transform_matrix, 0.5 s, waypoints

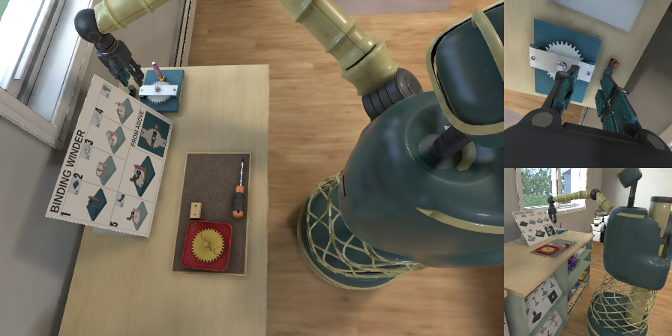R 894 -391 869, -1 -5 -100, 100 -4 -1, 40. Base. Camera 395 270 1668, 8 -37 -93, -100 -2 -8
matrix: 0.039 0.999 -0.012 0.894 0.998 -0.039 -0.045 -0.391 -0.046 -0.010 -0.999 0.869; gripper: 0.040
base: 0.000 0.000 0.000

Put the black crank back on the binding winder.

matrix: 0.035 0.999 0.002 0.953 0.999 -0.035 -0.001 -0.383 -0.001 0.002 -1.000 0.828
base: 0.000 0.000 -0.001
